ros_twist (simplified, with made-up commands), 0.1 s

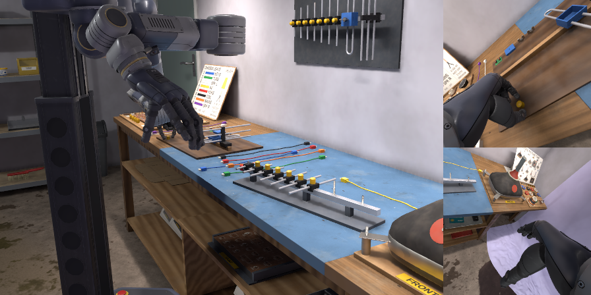R 291 -460 264, 0 0 -100, 94 -34 0, 96, tips 15 -12 123, 21 106 124, 4 106 125, -13 107 122, -28 104 102. L 43 639 25, 4 2 -100, -84 -55 -4, 15, tips 16 -26 124, 15 -67 126, 7 -44 74, -10 -40 66, -21 -40 59. Base. Camera 464 -1270 452, -9 97 -24, 100 9 -4

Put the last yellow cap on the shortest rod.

right_twist: {linear: {x: 0.000, y: 0.000, z: 0.000}, angular: {x: 0.00, y: 0.00, z: 0.00}}
right_gripper: {position: 0.096}
right_thumb: {thumb_x: 0.000, thumb_y: 0.000, thumb_z: 0.000}
right_index: {index_x: 0.000, index_y: 0.000, index_z: 0.000}
right_middle: {middle_x: 0.000, middle_y: 0.000, middle_z: 0.000}
right_ring: {ring_x: 0.000, ring_y: 0.000, ring_z: 0.000}
right_little: {little_x: 0.000, little_y: 0.000, little_z: 0.000}
left_twist: {linear: {x: 0.000, y: 0.000, z: 0.000}, angular: {x: 0.00, y: 0.00, z: 0.00}}
left_gripper: {position: 0.008}
left_thumb: {thumb_x: -0.002, thumb_y: -0.020, thumb_z: 0.000}
left_index: {index_x: 0.001, index_y: 0.029, index_z: 0.000}
left_middle: {middle_x: 0.000, middle_y: 0.000, middle_z: 0.000}
left_ring: {ring_x: 0.000, ring_y: 0.000, ring_z: 0.000}
left_little: {little_x: 0.000, little_y: 0.000, little_z: 0.000}
cmd_vel: {linear: {x: 0.000, y: 0.000}, angular: {z: 0.00}}
